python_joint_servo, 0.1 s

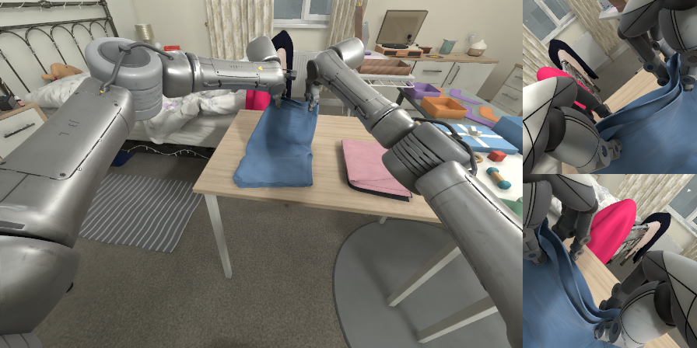R joints 85 18 -42 46 51 -64 18, 908 -38 952, 14 5 -99, 92 36 15, 0, tips 16 37 136, 26 52 135, 7 55 136, -11 52 132. L joints 101 35 -96 65 76 -46 55, 892 76 951, 15 -3 -99, -98 15 -16, 13, tips 19 -49 131, 24 -98 138, 6 -59 138, -11 -76 132. Torso joints 546. Base. Camera 142 15 1254, 75 13 -65, 16 -99 0
right.servo_j([1.480, 0.321, -0.736, 0.805, 0.889, -1.117, 0.314])
right.gripper.move(0.000)
right.move_thumb(0.016, 0.037, 0.136)
right.move_index(0.026, 0.052, 0.135)
right.move_middle(0.007, 0.055, 0.136)
right.move_ring(-0.011, 0.052, 0.132)
left.servo_j([1.766, 0.613, -1.683, 1.133, 1.322, -0.800, 0.960])
left.gripper.move(0.013)
left.move_thumb(0.019, -0.049, 0.131)
left.move_index(0.024, -0.098, 0.138)
left.move_middle(0.006, -0.059, 0.138)
left.move_ring(-0.011, -0.076, 0.132)
torso.move(0.546)
base.move(0.000, 0.000, 0.000)

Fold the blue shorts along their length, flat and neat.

right.servo_j([1.360, 0.392, -0.717, 1.062, 0.800, -1.131, 0.423])
right.move_thumb(0.019, 0.064, 0.125)
right.move_index(0.021, 0.039, 0.130)
right.move_middle(0.006, 0.048, 0.132)
left.servo_j([1.768, 0.682, -1.735, 1.305, 1.147, -0.765, 1.178])
left.gripper.move(0.000)
left.move_thumb(0.019, -0.061, 0.126)
left.move_middle(0.006, -0.045, 0.132)
